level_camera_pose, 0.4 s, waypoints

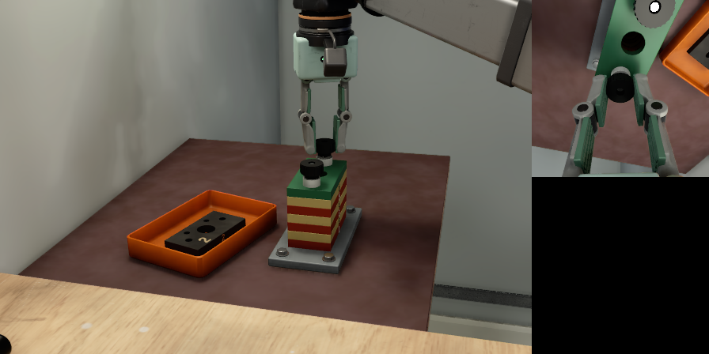R 67 276 831, 0 100 0, -100 0 -8, 24. Base. Camera 399, -1 36 93, 100 3 0
R517569458500600500400500492024 B500500500

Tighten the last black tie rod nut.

R517569458500600500445500584018
